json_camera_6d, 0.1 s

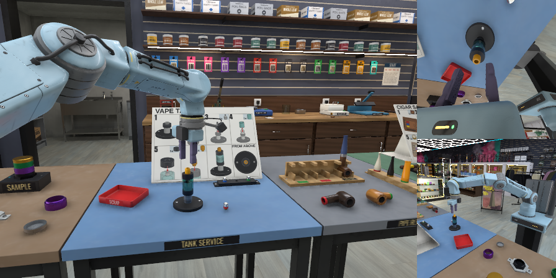R -46 55 705, -2 98 21, 62 17 -77, 44. Camera 348, 1 -98 -20
{"arm": {"position": [-0.046, 0.055, 0.705], "rotation": [0.788, -0.112, 0.605, 0.616, 0.172, -0.769], "gripper": 0.044}}

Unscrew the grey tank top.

{"arm": {"position": [-0.048, 0.062, 0.705], "rotation": [0.870, -0.087, 0.485, 0.492, 0.189, -0.850], "gripper": 0.044}}
